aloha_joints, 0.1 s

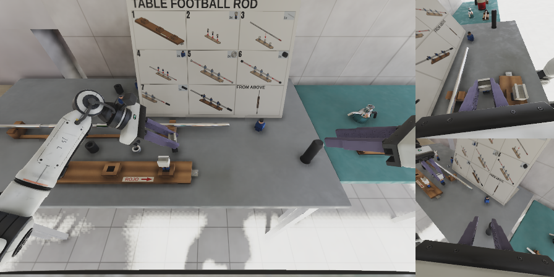R joints -14 51 29 127 -102 76 -18, 433 -332 986, 58 41 -70, 57 -82 0, 38. L joints 31 29 -24 88 -104 82 -58, 515 114 870, 11 -70 -71, -99 -16 0, 31. Torso joints 391. Base. Head 0 52. Camera 145 0 1353, 62 0 -79, 0 -100 0
[0.538, 0.504, -0.416, 1.532, -1.818, 1.428, -1.004, 0.24, -0.246, 0.895, 0.507, 2.218, -1.787, 1.330, -0.310, 0.30, 0.391, 0.000, 0.000, 0.000, 0.000, 0.907]

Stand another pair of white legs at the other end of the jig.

[0.477, 0.569, -0.360, 1.628, -1.809, 1.403, -0.921, 0.00, -0.246, 0.895, 0.507, 2.219, -1.787, 1.331, -0.310, 0.30, 0.391, 0.000, 0.000, 0.000, -0.002, 0.906]
